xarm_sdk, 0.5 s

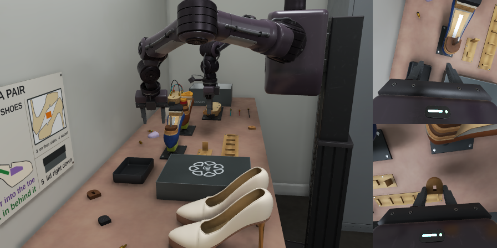R 409 -197 131, 0 0 -100, 15 -99 0, 40. L 521 181 182, 12 -36 -93, -95 -32 0, 58. Base. Camera 31 1198 507, 32 -90 -29, -94 -33 -2
right.set_servo_cartesian([409.0, -196.7, 131.1, -179.9, 0.0, 8.6])
right.set_gripper_position(310)
left.set_servo_cartesian([520.6, 180.6, 182.0, 179.8, -22.1, -71.0])
left.set_gripper_position(445)
base.move(0.0, 0.0, 0.0)

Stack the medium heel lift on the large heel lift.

right.set_servo_cartesian([421.1, -91.1, 179.1, -180.2, -0.2, 47.7])
right.set_gripper_position(245)
left.set_servo_cartesian([560.7, 315.2, 143.6, 180.0, -22.3, -50.6])
base.move(0.1, 0.0, 0.0)
